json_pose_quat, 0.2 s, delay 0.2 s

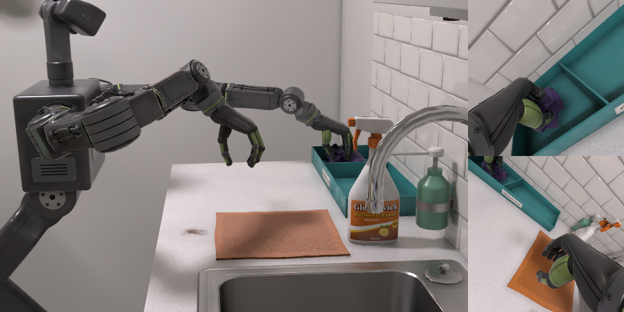R 460 -217 1051, 0 1 -100, 100 0 0, 34, tips 15 23 124, 21 71 125, 4 72 125, -13 72 122, -28 74 109. L 782 153 950, 21 -2 -98, -97 12 -21, 15, tips 15 -30 124, 21 -58 127, 4 -61 125, -13 -60 122, -29 -62 110. Base. Camera 369 -1656 1438, 5 97 -25, 100 -6 -2
{"right": {"position": [0.460, -0.217, 1.051], "rotation": [0.006, -0.708, -0.706, -0.003], "gripper": 0.034, "thumb": [0.015, 0.023, 0.124], "index": [0.021, 0.071, 0.125], "middle": [0.004, 0.072, 0.125], "ring": [-0.013, 0.072, 0.122], "little": [-0.028, 0.074, 0.109]}, "left": {"position": [0.782, 0.153, 0.950], "rotation": [0.073, -0.660, 0.744, -0.078], "gripper": 0.015, "thumb": [0.015, -0.030, 0.124], "index": [0.021, -0.058, 0.127], "middle": [0.004, -0.061, 0.125], "ring": [-0.013, -0.060, 0.122], "little": [-0.029, -0.062, 0.110]}, "base": [0.000, 0.000, 0.000]}

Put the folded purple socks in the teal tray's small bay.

{"right": {"position": [0.461, -0.217, 1.051], "gripper": 0.033, "little": [-0.028, 0.073, 0.109]}, "left": {"position": [0.776, 0.154, 0.953], "rotation": [0.068, -0.661, 0.744, -0.072], "gripper": 0.039, "thumb": [0.015, -0.022, 0.124], "index": [0.021, -0.077, 0.124], "middle": [0.004, -0.076, 0.125], "ring": [-0.012, -0.072, 0.121], "little": [-0.027, -0.073, 0.109]}}
